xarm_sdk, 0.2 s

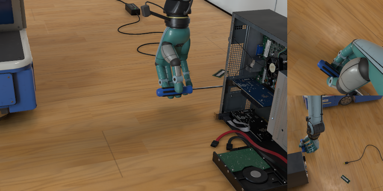R 436 620 96, 74 0 -68, -68 -8 -73, 18, tips 18 38 148, 25 75 149, 5 73 149, -16 71 145, -33 70 130. Camera 1283 236 573, -83 29 -47, 32 95 3
arm.set_servo_cartesian([436.3, 620.4, 95.9, -132.8, -3.4, -86.9])
arm.set_gripper_position(132)
arm.move_thumb(18.5, 38.2, 147.9)
arm.move_index(25.4, 74.5, 149.4)
arm.move_middle(5.0, 73.1, 149.0)
arm.move_ring(-15.8, 71.5, 144.9)
arm.move_little(-32.6, 70.2, 129.9)

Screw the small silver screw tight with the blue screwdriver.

arm.set_servo_cartesian([440.2, 621.3, 97.7, -145.7, -2.1, -86.3])
arm.set_gripper_position(21)
arm.move_thumb(16.0, 57.5, 141.7)
arm.move_index(24.2, 62.6, 145.3)
arm.move_middle(5.4, 65.1, 145.5)
arm.move_ring(-15.5, 69.7, 144.3)
